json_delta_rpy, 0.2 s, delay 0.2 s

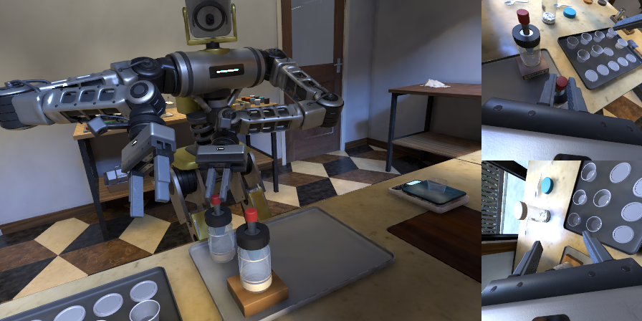R 431 -367 216, 63 -31 -71, -77 -36 -53, 72. L 367 -211 155, 59 -57 -57, -69 -72 0, 20. Base. Camera 890 -474 429, -80 51 -33, 56 83 -8

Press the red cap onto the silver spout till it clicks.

{"left": {"rotation": {"roll": 0.2, "pitch": 0.2, "yaw": 0.0}, "grip": 0.00}}
